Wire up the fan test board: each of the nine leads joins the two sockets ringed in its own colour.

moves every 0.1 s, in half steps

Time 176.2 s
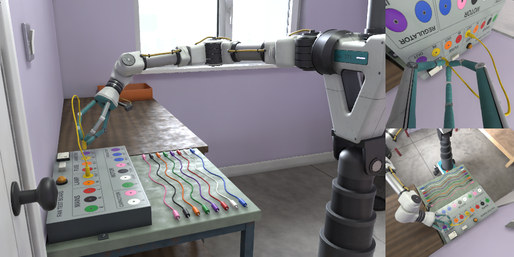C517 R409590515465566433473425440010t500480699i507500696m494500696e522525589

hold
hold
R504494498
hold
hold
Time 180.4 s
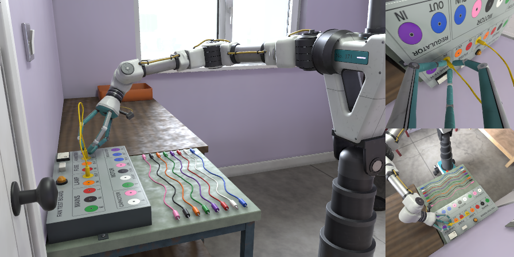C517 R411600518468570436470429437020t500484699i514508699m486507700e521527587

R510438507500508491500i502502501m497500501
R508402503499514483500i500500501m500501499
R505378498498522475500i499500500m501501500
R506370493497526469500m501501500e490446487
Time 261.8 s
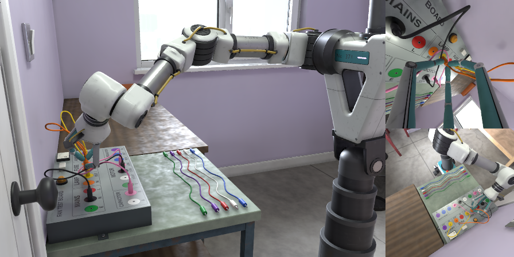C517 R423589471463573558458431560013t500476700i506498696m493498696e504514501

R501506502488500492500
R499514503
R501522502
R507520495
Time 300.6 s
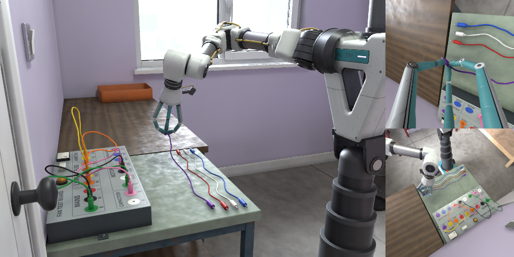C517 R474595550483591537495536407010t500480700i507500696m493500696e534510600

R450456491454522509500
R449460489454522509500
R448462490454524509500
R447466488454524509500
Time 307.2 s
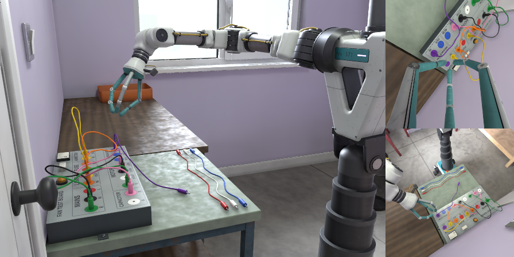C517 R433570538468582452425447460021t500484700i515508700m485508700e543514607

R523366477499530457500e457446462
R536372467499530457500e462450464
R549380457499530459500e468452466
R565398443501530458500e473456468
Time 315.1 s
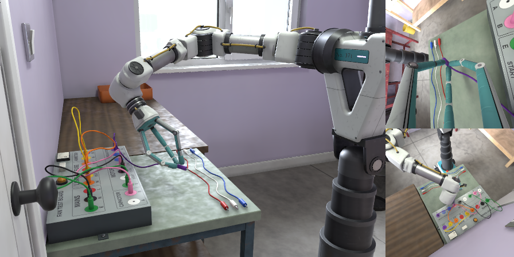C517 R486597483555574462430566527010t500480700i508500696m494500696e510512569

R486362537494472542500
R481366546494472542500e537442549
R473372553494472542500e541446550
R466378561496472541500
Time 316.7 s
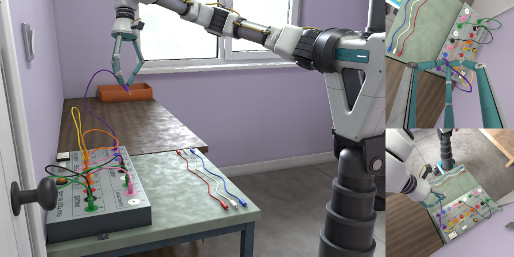C517 R439544523493594467407482469010t500480700i508500696m494500696e525496587

R377500532495472544500e479512477
R376518526495474544500e473516473
R385540516495474544500
R397566510495474544500
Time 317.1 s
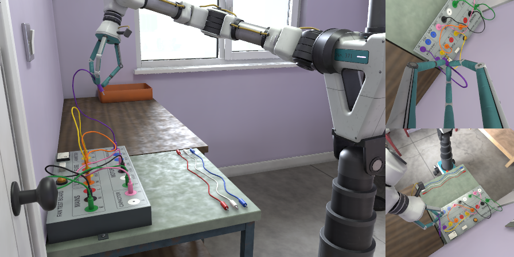C517 R418546527478590462419461456010t500480700i508500696m494500696e521498583

R424594505495474544500
R447614504495474544500
R472630501495474544500e522570545
R487632501494474542500
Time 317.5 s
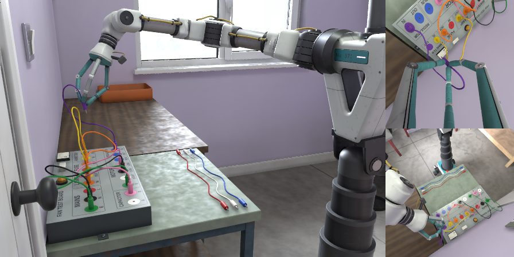C517 R406562527464582455437443447010t500480700i508500696m494500696e521508587

R498620501496480530500
R502604499497488519500
R504580498
R505566496
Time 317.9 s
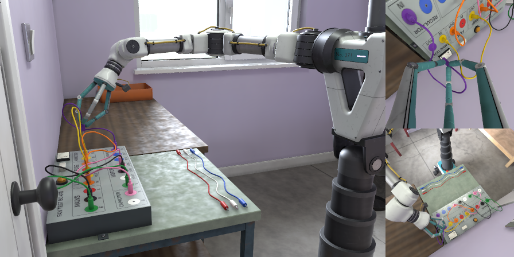C517 R405580527458576450450435443010t500480700i508500696m494500696e524516591

R505554498
R504546498
R504532498
R503518497
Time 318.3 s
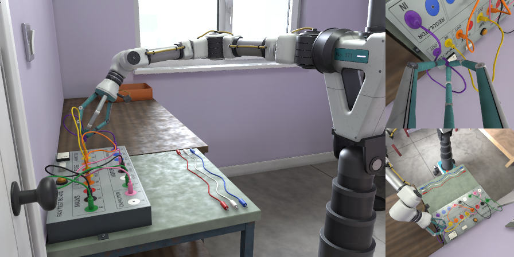C517 R405588527457575450451434443010t500480700i508500696m494500696e524519591

hold
hold
R504498498
hold
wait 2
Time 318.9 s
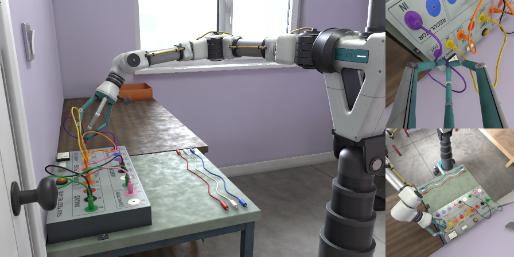C517 R405590527457575450451434443010t500480700i508500696m494500696e524520591

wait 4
R504494498
hold
hold
R506510499497500503500
R506522499496500506500
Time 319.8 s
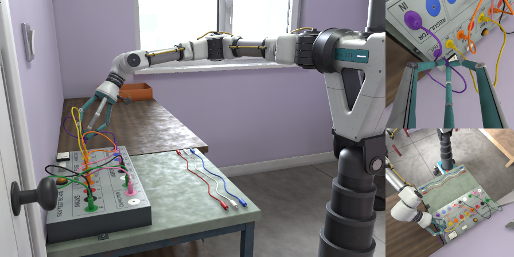C517 R405590527457575450451434443010t500480700i508500696m494500696e524520591

R506528499
R504522498
R504516498
R504512498e492502492
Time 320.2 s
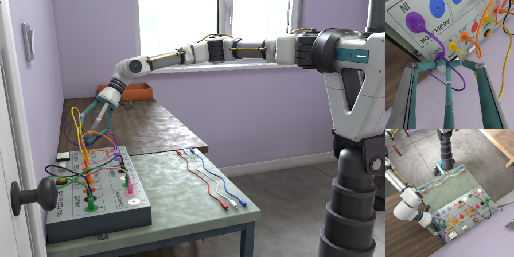C517 R405594527456573449452432444010t500480700i508500696m494500696e525522591

R504512500
R504512500
R504514500
R506516499
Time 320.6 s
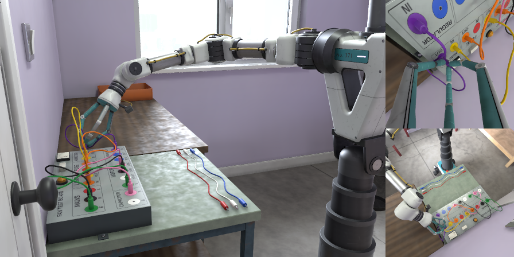C517 R405596527455573449452432444010t500480700i508501696m494501696e524522591

R507520501500500500500
R508522503
R509526505
R511524504
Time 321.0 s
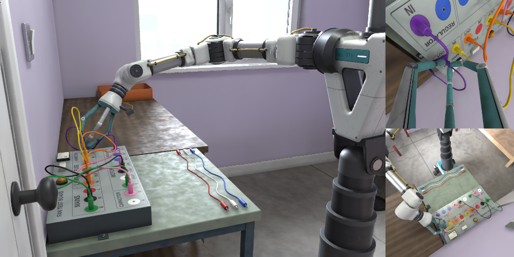C517 R406598528455573448453431445012t500480700i508504696m493504696e525523591

R512528503
R512532503
R511536506
R511538506i483491493m516491493
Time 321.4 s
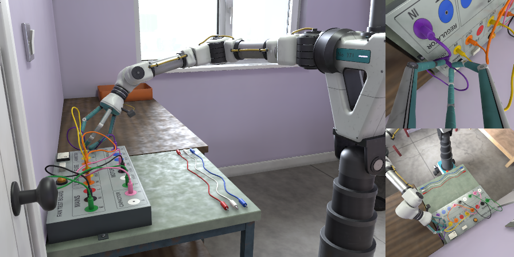C517 R407599528454572448453431445016t500480700i508508697m494509696e525524592

R510536507i483491493
hold
hold
hold
R506510499t500503500i508498503m492498503
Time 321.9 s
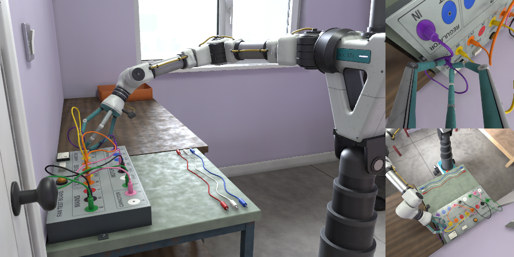C517 R407601529454572448454430445017t500480699i507510697m493510697e525524592

R504496498t500507498i499494500m501493500
R503490497t500507498i498493500
R503484497t500499500i504500501m496497501
R507474501i506503502m494503502
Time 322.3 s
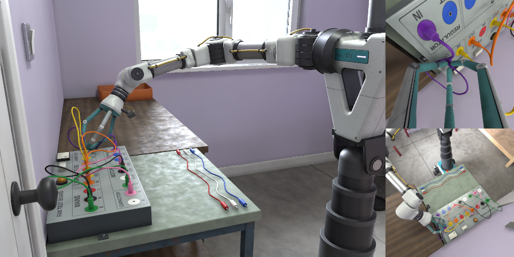C517 R407601529455573448452432444010t500487698i510504698m490505698e525524592

R511464506500502500500i507505502m494505502
R511432504499508492500t500499501i502502501m498502501e508474508
R509394500497514484500e501462502
R507364497495522474500i499500500m501500500e492450491
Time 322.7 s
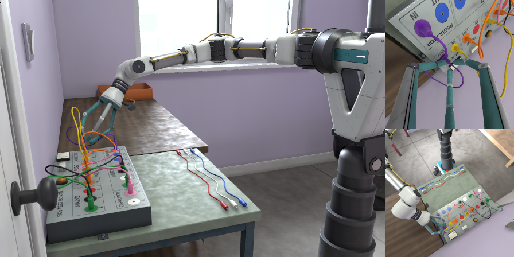C517 R408593530456574449448433447023t500483700i516509700m484509700e527520594

R508350494493526468500e486444482
R514348487493530464500
R523350483493530464500
R538356472495532463500
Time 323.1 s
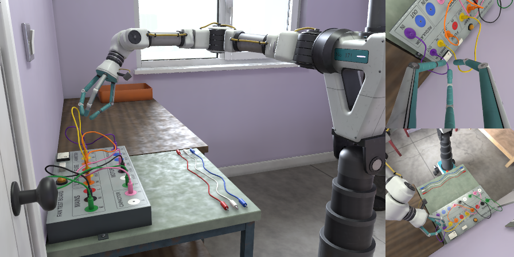C517 R410570529463580452430442458022t500483700i515509700m485509700e525511592

R554364463492532462500
R572380451492532462500e499450487
R588398442492532462500e504454494
R602418433494532461500e508462499
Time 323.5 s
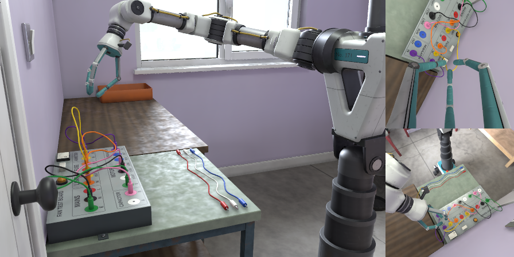C517 R420550522471584455413457475022t500483700i515509700m485509700e525503590

R612436427494532461500e512466503
R618450424492530462500
R619462422492530462500
R621472423492530462500
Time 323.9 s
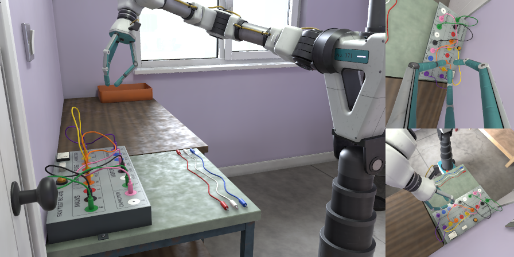C517 R438542511481588455403475492022t500483700i515509700m485509700e528498591

R622480420491532460500
R624486419491532460500
R624492419491532460500e509488505
R625498421492532462500
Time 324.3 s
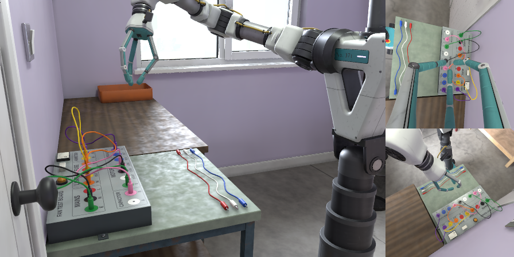C517 R458540498492588454401496510022t500483700i515509700m485509700e529497592

R622502420492532462500
R625510421492532462500
R623516422491530460500
R623524422491530460500e504500505
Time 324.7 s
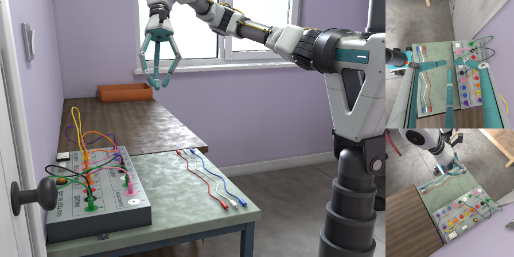C517 R477541485501587451405517527022t500483700i515509700m485509700e530495593

R621530423491530460500
R619540424491532460500
R615552428492532462500
R608570433492532462500
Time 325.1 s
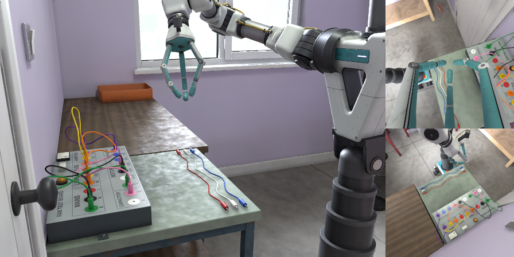C517 R496547473510583446417537542022t500483700i515509700m485509700e530496593

R599584437492532462500
R586602447492532462500e496530506
R572616455491532460500
R555630467492532462500
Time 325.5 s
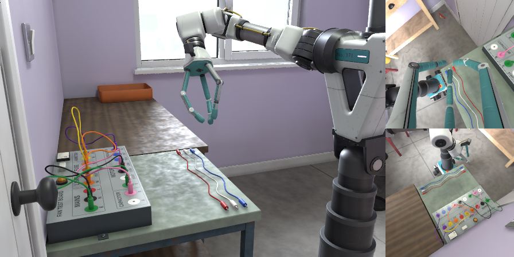C517 R511562463517578440435555553022t500483700i515509700m485509700e529499593

R542638475490532463500
R528644485490532463500e490562507
R520646491490532463500e492560501
R512648497492532462500
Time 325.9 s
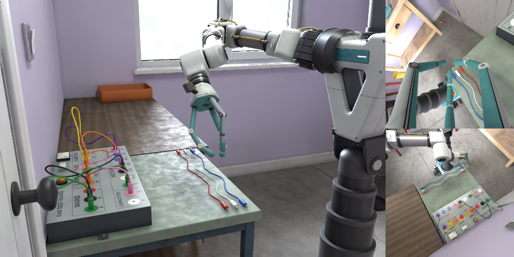C517 R516584460522571433459569559022t500483700i515509700m485509700e527508593

R508646499494530466500
R504628500495522474500
R504604500498514486500
R504568500
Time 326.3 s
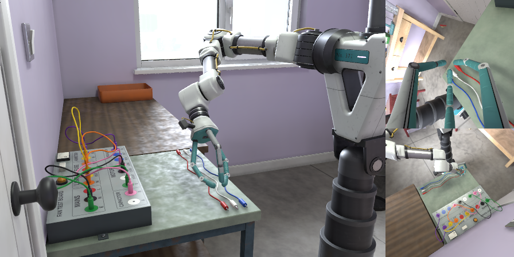C517 R517605459524564427479576561022t500483700i515509700m485509700e524518591

R502536499
hold
R504504498
R504500498
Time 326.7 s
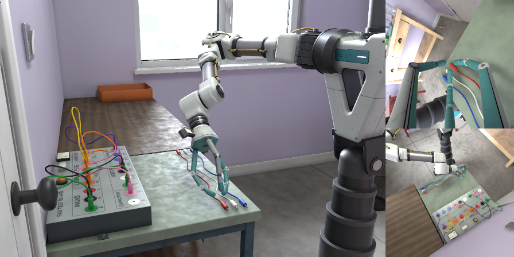C517 R517609459523564427480577561022t500483700i515509700m485509700e523519590

R504498498500500500500
R504498498
hold
hold
R512516501
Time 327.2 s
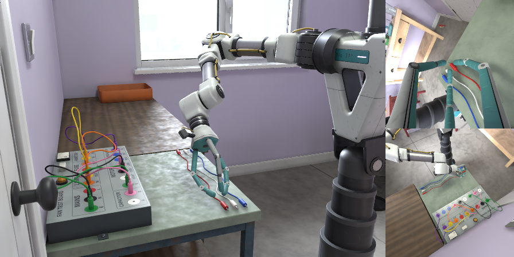C517 R517609459524564427480577561022t500483700i515509700m485509700e523520590

R520532506500498500500
R520546506e496516495
R514546502e494518492
R506534499
